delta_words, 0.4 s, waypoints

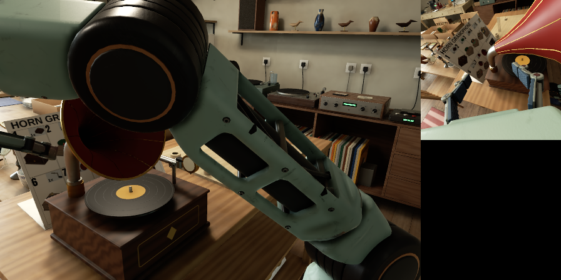R -347 211 526, 17 54 82, 98 -1 -20, 110. Base. Camera 1291, 1 33 94, 100 -2 0

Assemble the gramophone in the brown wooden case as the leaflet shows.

R left 2 tipaway 1 B500500500
